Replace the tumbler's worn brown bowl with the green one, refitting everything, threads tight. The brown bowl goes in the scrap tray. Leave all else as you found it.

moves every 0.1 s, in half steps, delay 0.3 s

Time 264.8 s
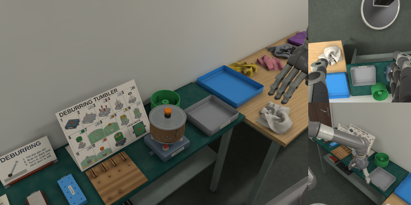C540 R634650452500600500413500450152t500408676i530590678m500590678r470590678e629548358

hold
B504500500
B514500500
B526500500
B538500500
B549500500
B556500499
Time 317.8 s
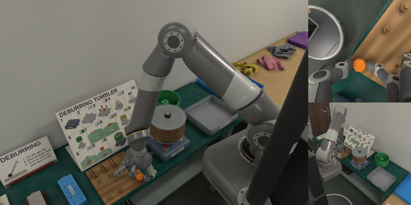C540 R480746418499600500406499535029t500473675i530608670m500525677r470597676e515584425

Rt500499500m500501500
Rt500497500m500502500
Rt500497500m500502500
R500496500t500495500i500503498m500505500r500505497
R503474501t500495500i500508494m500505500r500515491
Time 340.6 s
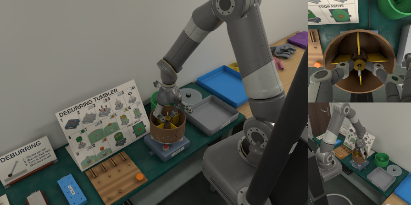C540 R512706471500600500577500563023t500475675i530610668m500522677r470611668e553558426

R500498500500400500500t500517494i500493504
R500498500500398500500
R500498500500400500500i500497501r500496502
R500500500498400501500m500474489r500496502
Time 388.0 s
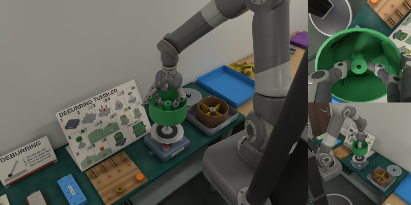C540 R512687471499600499404500527032t500470675i530602673m500525677r470599675e572553426

R502522499
R500518500
R500514500
hold
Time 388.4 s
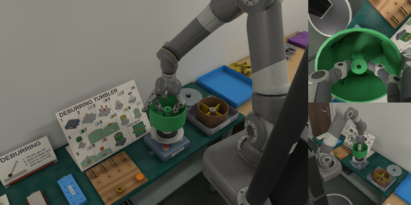C540 R512695471499600499404500527032t500470675i530602673m500525677r470599675e569556431

hold
R500498500
hold
R500500500
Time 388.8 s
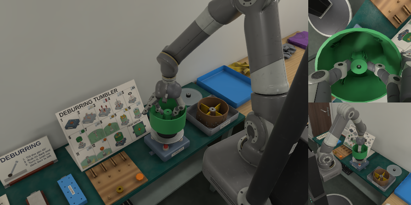C540 R512698471499600499404500527032t500470675i530602673m500525677r470599675e568557433

R500518500
R500536500
R500546500
R500548500
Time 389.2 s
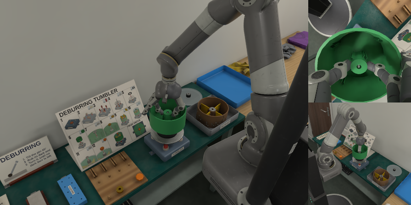C540 R512699471499600499404499527032t500470675i530602673m500525677r470599675e568557433

R502536499
R502522499
R502508499
hold
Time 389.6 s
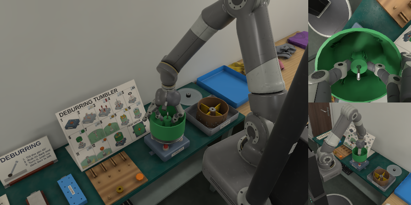C540 R512710471499600499404500527032t500470675i530602673m500525677r470599675e564562440

hold
R500500500t500520493m500471488r500497501
R500500500500498500500t500507498i500499500m500490497r500499500
Rt500499500i500499500m500501500r500501500
Rt500498500i500501500m500502500r500501500
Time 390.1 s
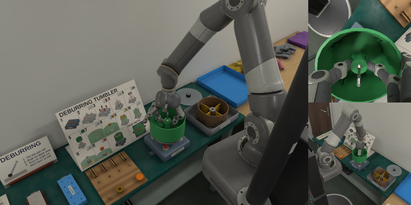C540 R512712471499600499404499527032t500470675i530602673m500525677r470599675e563563441

Rt500497500i500500501m500503500
R500496500t500496500i500500501m500503500
R500480500t500491500i500504497m500510500r500507496
R502460499t500490500i500516488r500517489
R502438499t500495500i500514490r500519487
